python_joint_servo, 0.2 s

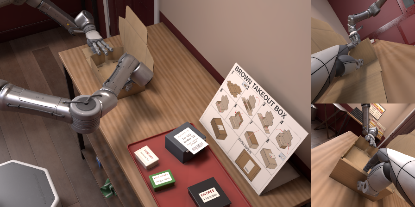R joints 65 54 -65 87 122 -53 -59, 671 -147 60, 1 21 -98, 3 98 21, 6, tips 16 36 132, 17 69 134, 7 47 75, -11 45 67. L joints 68 51 -111 67 18 59 54, 651 163 -1, -7 -56 -83, -10 83 -55, 61, tips 26 -88 116, 37 -160 97, 6 -170 105, -25 -164 94. Torso joints 716. Base. Camera 162 -1462 1333, 32 64 -70, 89 -45 -1
right.servo_j([1.141, 0.943, -1.139, 1.519, 2.133, -0.922, -1.024])
right.gripper.move(0.006)
right.move_thumb(0.016, 0.036, 0.132)
right.move_index(0.017, 0.069, 0.134)
right.move_middle(0.007, 0.047, 0.075)
right.move_ring(-0.011, 0.045, 0.067)
left.servo_j([1.192, 0.890, -1.931, 1.162, 0.314, 1.032, 0.944])
left.gripper.move(0.061)
left.move_thumb(0.026, -0.088, 0.116)
left.move_index(0.037, -0.160, 0.097)
left.move_middle(0.006, -0.170, 0.105)
left.move_ring(-0.025, -0.164, 0.094)
torso.move(0.716)
base.move(0.000, 0.000, 0.000)

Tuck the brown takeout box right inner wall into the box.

right.servo_j([1.046, 0.931, -1.028, 1.438, 2.296, -0.951, -1.206])
right.gripper.move(0.000)
right.move_thumb(0.016, 0.047, 0.129)
right.move_index(0.018, 0.056, 0.130)
right.move_middle(0.007, 0.047, 0.074)
left.servo_j([1.194, 0.891, -1.934, 1.167, 0.307, 1.023, 0.939])
left.gripper.move(0.060)
left.move_index(0.039, -0.161, 0.094)
left.move_ring(-0.026, -0.165, 0.090)
